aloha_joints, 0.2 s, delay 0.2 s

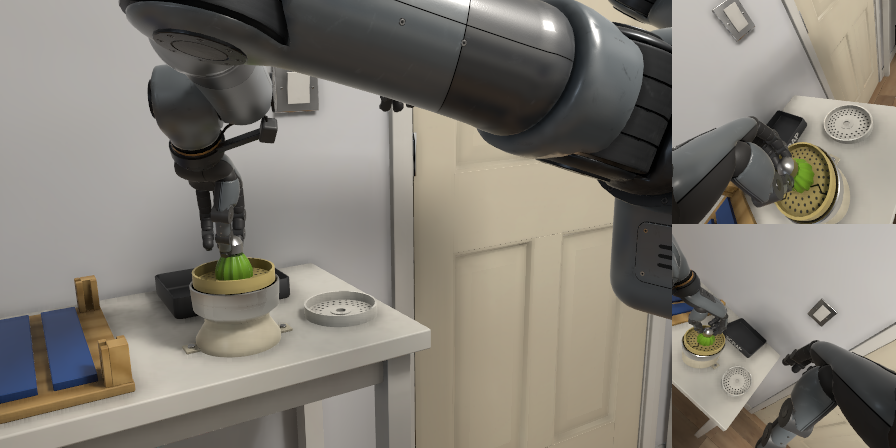R joints 112 41 -64 100 -98 98 -98, 429 86 313, 0 0 -100, 100 0 0, 96, tips 17 -13 122, 29 106 123, 6 107 125, -18 107 121. L joints 99 100 -103 118 104 -40 0, 558 311 138, -2 -1 -100, -84 53 1, 16, tips 14 -32 122, 25 -67 124, 6 -64 123, -14 -64 121. Torso joints 616. Base. Camera -193 646 344, 81 -54 -22, -57 -82 -4
[1.727, 1.752, -1.799, 2.064, 1.822, -0.693, 0.003, 0.17, 0.014, -0.032, 0.122, 0.025, -0.067, 0.124, 0.006, -0.064, 0.123, -0.014, -0.064, 0.121, 1.950, 0.720, -1.112, 1.747, -1.705, 1.715, -1.712, 1.00, 0.017, -0.013, 0.122, 0.029, 0.106, 0.123, 0.006, 0.107, 0.125, -0.018, 0.107, 0.121, 0.616, 0.000, 0.000, 0.000]

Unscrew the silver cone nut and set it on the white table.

[1.768, 1.751, -1.902, 2.244, 1.129, -0.862, 1.128, 0.02, 0.025, -0.067, 0.104, 0.023, -0.042, 0.114, 0.006, -0.056, 0.120, -0.014, -0.064, 0.121, 1.950, 0.725, -1.110, 1.747, -1.703, 1.715, -1.715, 1.00, 0.017, -0.013, 0.122, 0.029, 0.106, 0.124, 0.006, 0.107, 0.125, -0.018, 0.107, 0.121, 0.614, 0.000, 0.000, 0.000]
